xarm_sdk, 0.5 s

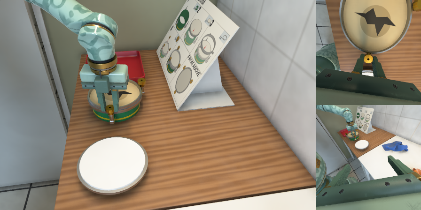R 361 -187 276, 35 81 -47, 94 -34 11, 110. L 429 392 77, 1 1 -100, 100 -2 1, 24. Base. Camera 570 -143 504, -1 79 -62, 100 2 0
right.set_servo_cartesian([360.9, -186.6, 275.9, 166.9, -61.1, 81.8])
right.set_gripper_position(850)
left.set_servo_cartesian([429.2, 392.1, 77.0, 179.7, -0.7, 88.8])
left.set_gripper_position(188)
base.move(0.0, 0.0, 0.0)

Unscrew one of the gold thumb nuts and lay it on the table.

right.set_servo_cartesian([360.7, -186.6, 276.0, 166.8, -61.2, 81.9])
left.set_servo_cartesian([428.9, 391.6, 76.7, 179.4, 0.3, 138.4])
left.set_gripper_position(116)
